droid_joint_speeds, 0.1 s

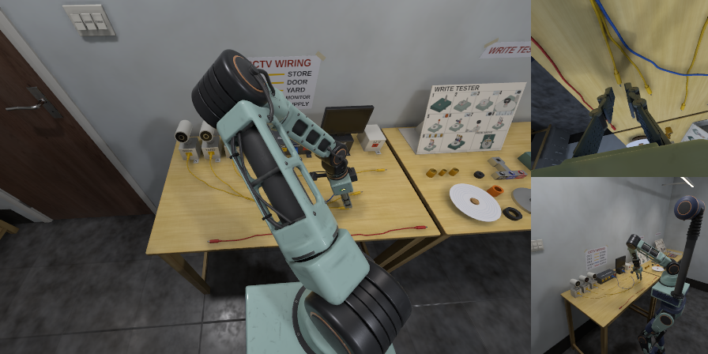R joints -36 58 -56 126 58 23 35, 397 -197 66, -2 -43 -90, 100 -5 0, 24. Torso joints 409. Base. Camera -5 130 739, 62 -4 -79, -7 -100 0

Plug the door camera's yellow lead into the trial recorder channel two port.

[0.10, 0.03, 0.12, -0.02, 0.07, -0.09, -0.05, 0.83, -0.001, 0.000, 0.000, 0.00]
